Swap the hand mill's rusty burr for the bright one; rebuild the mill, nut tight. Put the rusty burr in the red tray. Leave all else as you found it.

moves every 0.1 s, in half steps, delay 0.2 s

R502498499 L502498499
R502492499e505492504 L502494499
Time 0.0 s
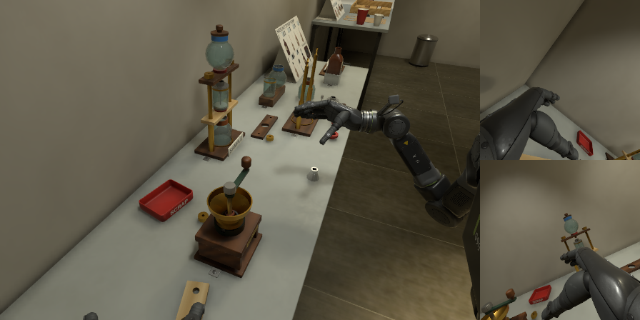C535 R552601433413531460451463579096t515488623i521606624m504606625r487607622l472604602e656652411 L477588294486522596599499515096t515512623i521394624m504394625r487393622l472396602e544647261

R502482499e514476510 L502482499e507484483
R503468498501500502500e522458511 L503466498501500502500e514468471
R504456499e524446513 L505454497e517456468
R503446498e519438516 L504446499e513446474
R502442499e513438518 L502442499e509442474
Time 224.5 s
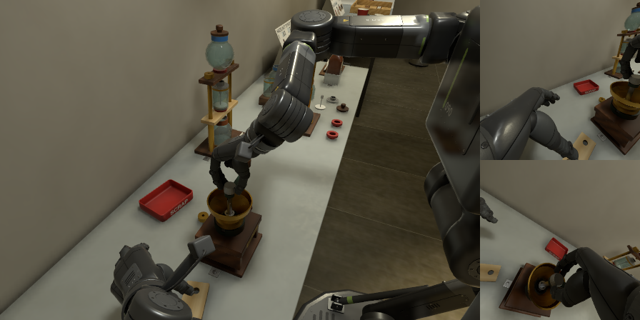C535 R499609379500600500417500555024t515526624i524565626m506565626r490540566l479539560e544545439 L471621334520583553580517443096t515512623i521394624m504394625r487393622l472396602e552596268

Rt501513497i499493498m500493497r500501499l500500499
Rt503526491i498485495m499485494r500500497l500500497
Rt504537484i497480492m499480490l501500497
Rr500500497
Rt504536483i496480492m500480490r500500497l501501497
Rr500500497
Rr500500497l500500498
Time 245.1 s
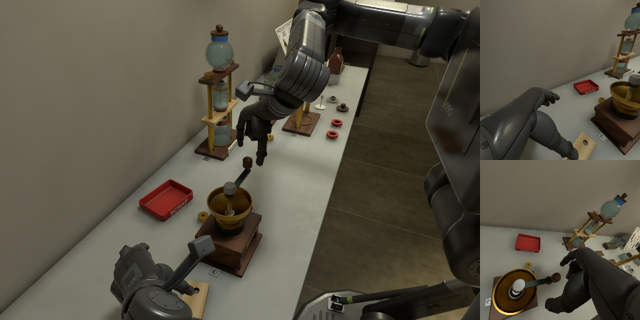C535 R510596395490599488451505587047t515504625i515589625m506544574r490540566l479539559e550533452 L471621334520583553580517443096t515512623i521394624m504394625r487393622l472396602e552596268

R518538552492468511500i500494500
R512548550490468512500t500502500i500495500
R509562547490468512500t500503500i500495500
R504572547492470511500t500503500i500496500e566536558
R497582547491470509500t500504500i500497500e559536544
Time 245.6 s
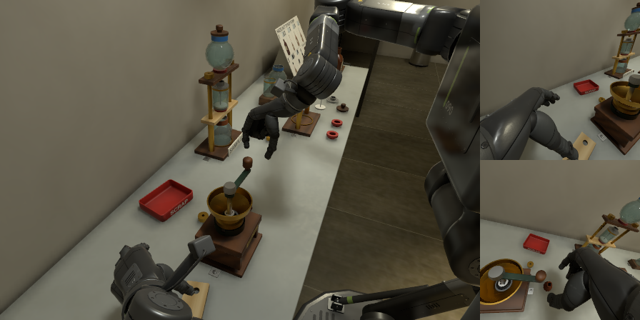C535 R515605408485596476427506568034t515513625i515580625m506544574r490540566l479539559e566538474 L471621334520583553580517443096t515512623i521394624m504394625r487393622l472396602e552596268

R491588543491472509500t500501500i500499500e555544537
R490588541492472511500t501510499i501490499m500500498r500500499l500500499e550548526
R493584539492474511500t500502500i500499500m499500500r500500501l500500501e541542519
R494568532493480508500t500509499i500493499m500500499r500500499l501500500
R496548522496486505500t499497500i499505500m500500501r500500501l500500501
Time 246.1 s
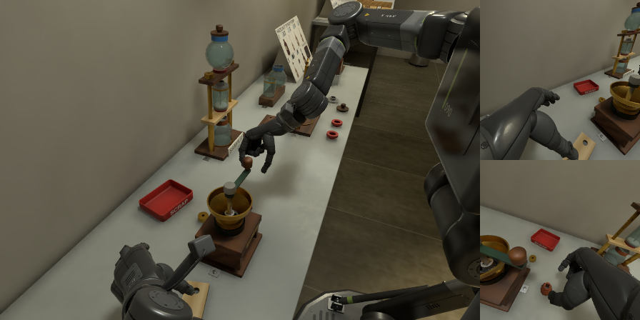C535 R514626419485593465411503545026t515518624i516574625m506544574r490540566l479539559e581549486 L471621334520583553580517443096t515512623i521394624m504394625r487393622l472396602e552597267

R497520511
R500506504499498503500
hold
hold
hold
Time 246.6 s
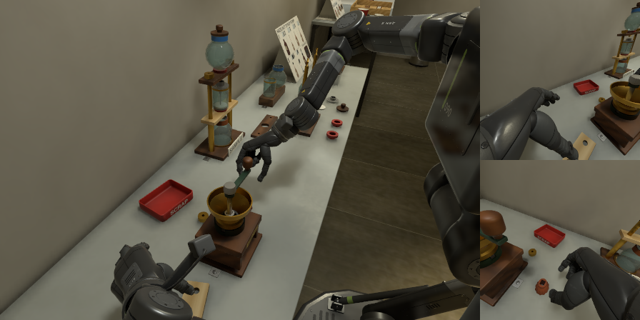C535 R513638424486591460406500534025t515519624i515575625m506544574r490540566l478539560e585554487 L471621334520583553580517443096t515512623i521394624m504394625r487393622l472396602e552597267

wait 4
R501498497
hold
hold
hold
R496518488
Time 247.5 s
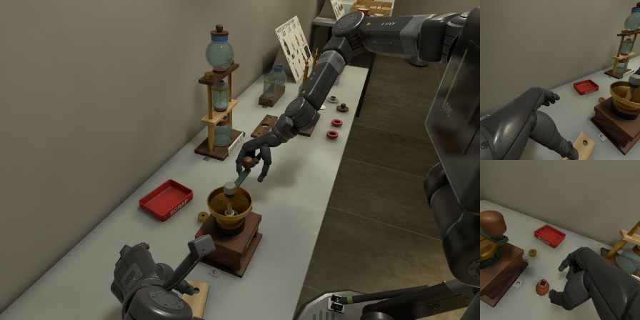C535 R512638423485591460406500534026t515518624i515576625m506544574r490540566l478539560e585555487 L471621334520583553580517443096t515512623i521394624m504394625r487393622l472396602e552597267

R491540478
R487554471e469538471
R487552471500500500500
R491544478
R495532487
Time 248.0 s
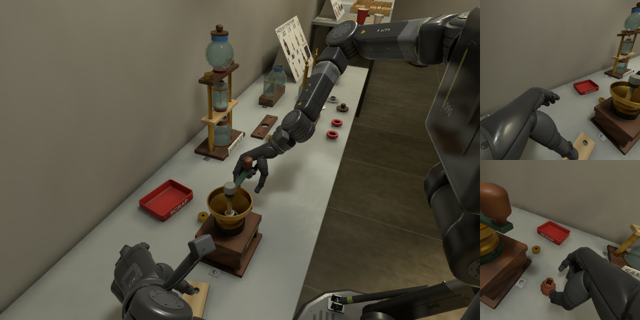C535 R510646419486591460406500534026t515518624i515576625m506544574r490540566l478539560e581560484 L471621334520583553580517443096t515512623i521394624m504394625r487393622l472396602e552597267

R499516494
hold
R503498501
Rt500503500i500498500
Rt500505500i500496500
Rt500505500
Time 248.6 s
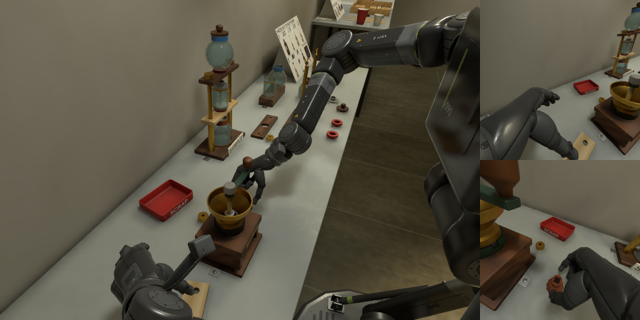C535 R509652416486591460406500534026t515519624i515576625m506544574r490540566l478539560e579566480 L471621334520583553580517443096t515512623i521394624m504394625r487393622l472396602e552597268

Rt500504500i500497500
Rt500503500i500497500
Rt500503500i500497500
Rt500503500i500497500
Rt500503500i500497500
Rt500504500i500497500
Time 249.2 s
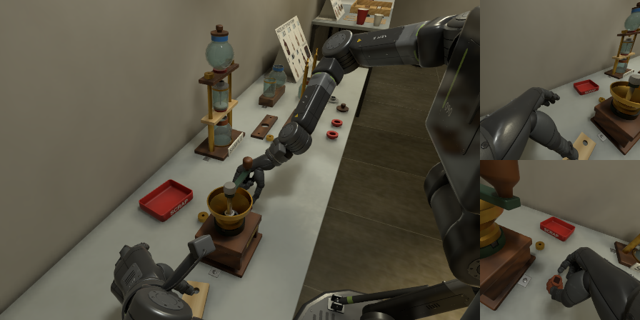C535 R509652416486591460406500534016t515526624i515570625m506544574r490540566l478539560e579566480 L471621334520583553580517443096t515512623i521394624m504394625r487393622l472396602e552597268

Rt500498500i500497500
Ri500497500
Ri500497500
Rt500499500i500497500
Ri500497500
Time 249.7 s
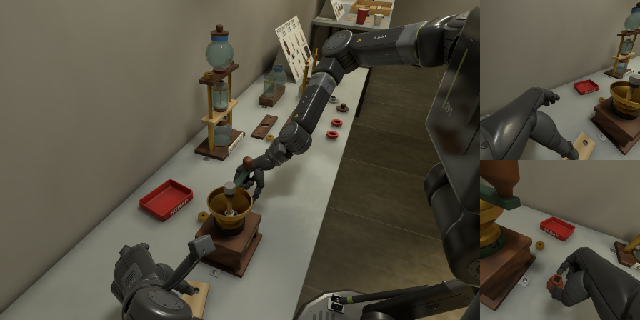C535 R509652416486591460406500534014t515525624i516566625m506544574r490540566l478539560e579566480 L471621334520583553580517443096t515512623i521394624m504394625r487393622l472396602e552597268

Ri500496500
Rt500501500i499500500
Rt500506499i500496499m500500499r500500499l501500499
Rt501513497i501490497m500500497r500500497l501500497
Rt502518496i503485495
Rt502516496i503485495m500500497r500500497l501500497
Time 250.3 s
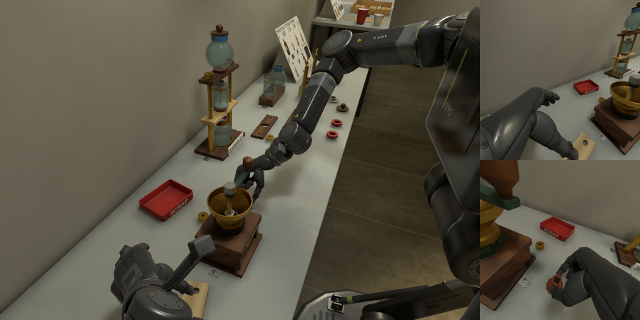C535 R509652416486591460406500534012t515526624i515563625m506544574r490540566l479539560e579566480 L471621334520583553580517443096t515512623i521394624m504394625r487393622l472396602e552597268

Rt501516496i502485495m500500497r500500497l501500497
Ri502484494m500500497r500500497
Rm500500497r500500497l500500498
Rm500500497r500500497l500500498
hold
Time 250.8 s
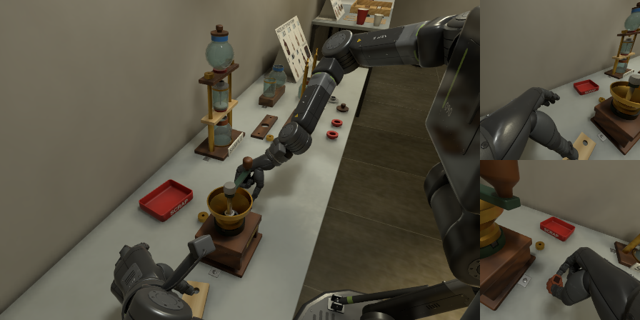C535 R509652416486591460406500534008t515529624i516561625m506544569r490540561l480539555e579566480 L471621334520583553580517443096t515512623i521394624m504394625r487393622l472396602e552597268

Rm500500497r500501498l500501498
hold
Rt502516495m500500497r499501498
hold
R503494501m500501498r499501499l500501499
R502476499
R498456501
